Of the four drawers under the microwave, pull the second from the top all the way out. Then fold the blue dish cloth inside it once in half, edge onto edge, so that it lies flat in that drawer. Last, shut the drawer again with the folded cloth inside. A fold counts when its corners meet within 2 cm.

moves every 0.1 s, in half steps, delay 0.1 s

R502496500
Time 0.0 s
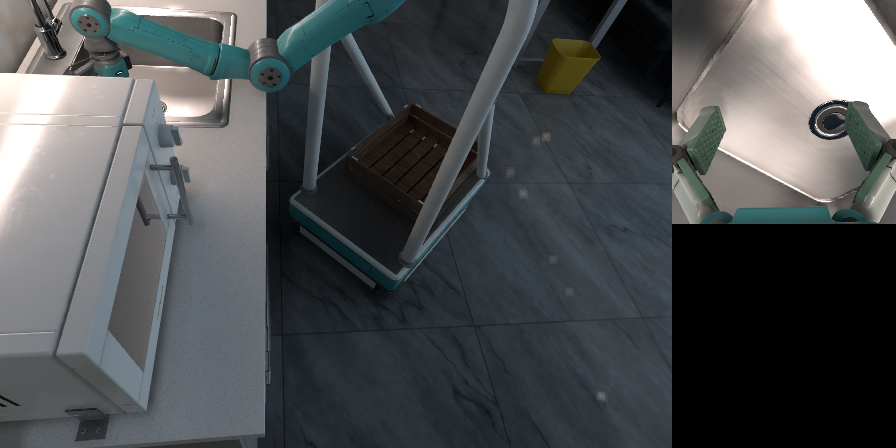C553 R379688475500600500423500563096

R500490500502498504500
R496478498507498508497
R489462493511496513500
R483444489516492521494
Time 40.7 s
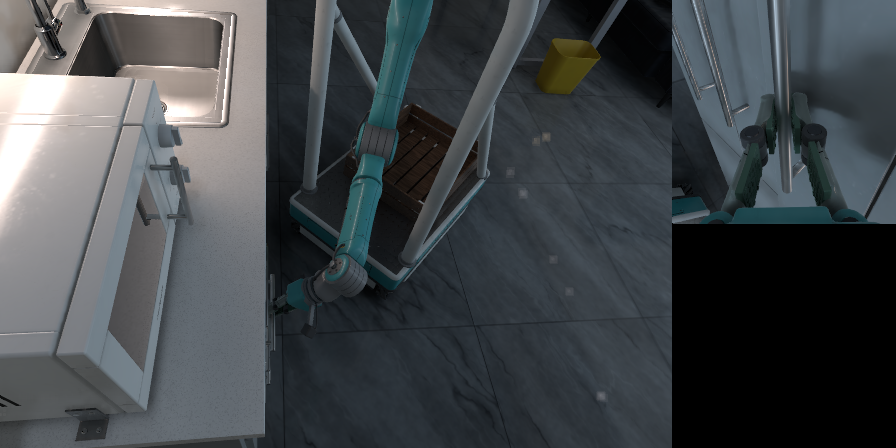C553 R484742361430571493429430493011

R490494501
hold
hold
R498494502
R502494502498500502519
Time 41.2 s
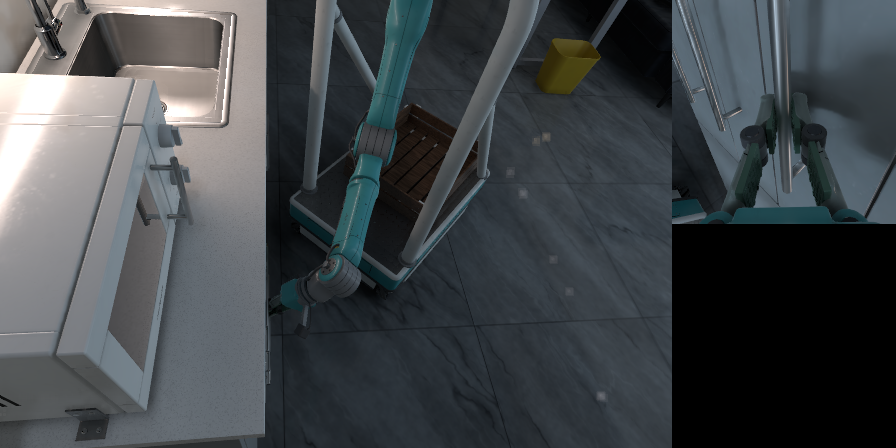C553 R482742360430571493429430493011

hold
hold
hold
hold
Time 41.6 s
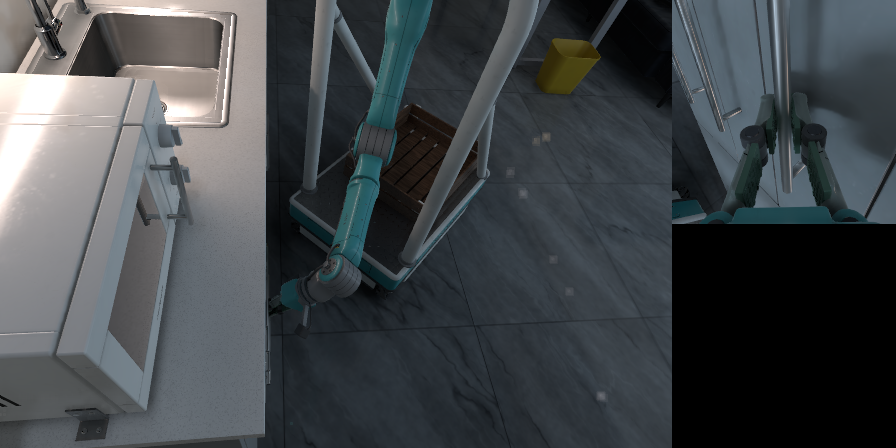C553 R482742360430571493429430493012

hold
hold
hold
R504496502
R512486503
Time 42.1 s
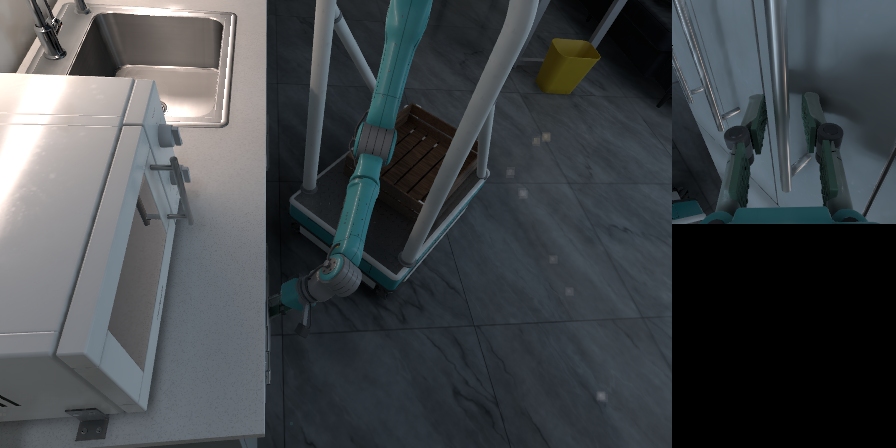C553 R482742360430571493430429493030

R524474504
R542458505
R559444508500500500523
R569438509
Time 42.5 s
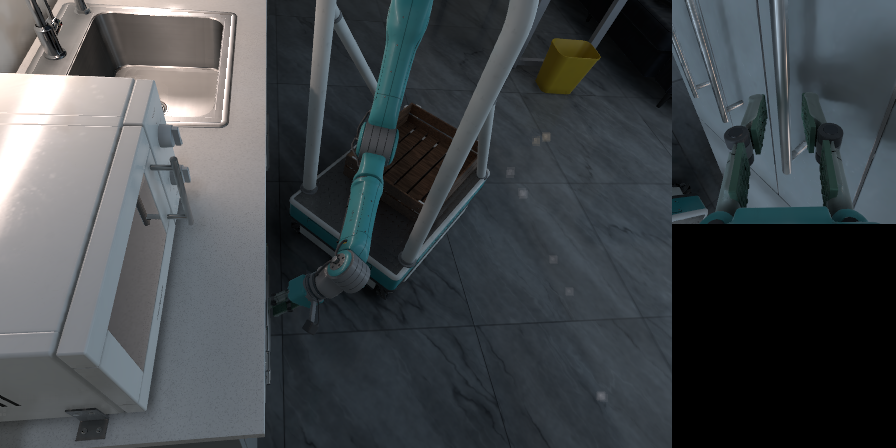C553 R487737361430571492430429493030

R573438509502502500540
R571440509502502500540
R567442507500500500540
R551456506500500500540
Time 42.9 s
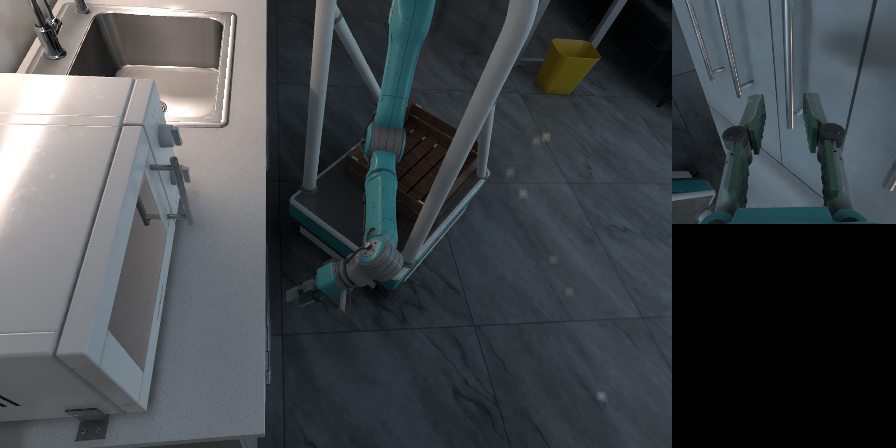C553 R503724363430571493429429493038

R533470506500500502526
R516484503
R506494502500502500500
hold
